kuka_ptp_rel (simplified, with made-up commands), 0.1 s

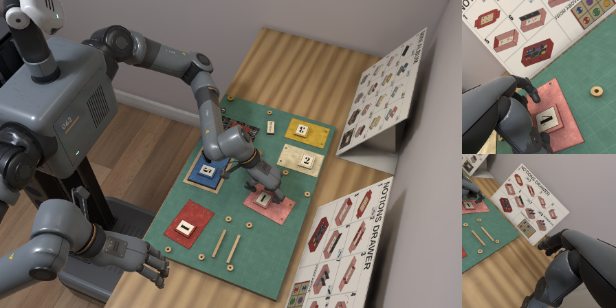R joints 5 75 28 119 -95 90 -169, 440 -302 304, -1 0 -100, 97 25 0, 96, tips 17 -13 122, 29 106 123, 6 107 125, -18 107 121. L joints 36 42 -50 109 22 -77 62, 596 113 44, -1 1 -100, -100 0 1, 33, tips 17 -13 111, 27 -81 112, 6 -44 75, -13 -40 66. Torso joints 639. Base. Camera 760 -568 1205, -22 55 -81, 93 38 0

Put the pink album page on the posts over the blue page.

R: PTP_REL {A1 -0.01, A2 -0.02, A3 -0.03, A4 -0.07, A5 -0.01, A6 -0.03, A7 -0.07}
L: PTP_REL {A1 0.03, A2 -0.03, A3 -0.03, A4 -0.14, A5 0.00, A6 0.08, A7 -0.03}
L: GRIP(33.1)
